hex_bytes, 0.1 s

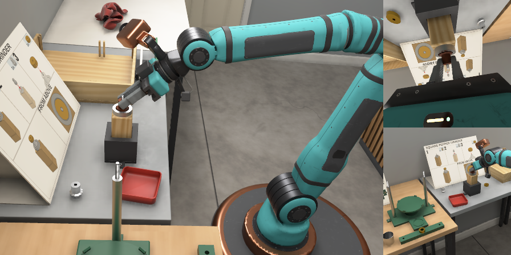R -106 552 862, -74 66 -13, 17 0 -98, 20. Camera 724, 7 58 81, 99 -12 0

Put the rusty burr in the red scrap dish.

7C68017E0800800800FFF
